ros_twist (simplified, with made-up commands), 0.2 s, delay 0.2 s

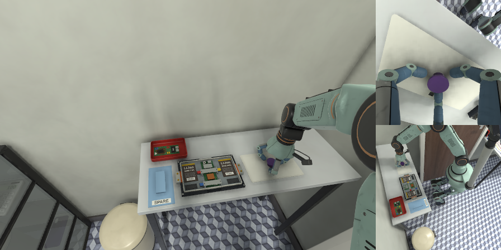R 487 -81 804, -1 0 -100, -24 97 1, 48, tips 0 -32 133, 28 16 133, -27 16 132. Base. Camera 69 217 1390, 73 6 -68, 8 -100 0

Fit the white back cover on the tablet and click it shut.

twist: {linear: {x: 0.000, y: 0.000, z: 0.000}, angular: {x: 0.00, y: 0.00, z: 0.00}}
gripper: {position: 0.020}
thumb: {thumb_x: 0.000, thumb_y: 0.031, thumb_z: 0.000}
index: {index_x: -0.030, index_y: -0.015, index_z: 0.000}
middle: {middle_x: 0.025, middle_y: -0.015, middle_z: 0.000}
cmd_vel: {linear: {x: 0.000, y: 0.000}, angular: {z: 0.00}}
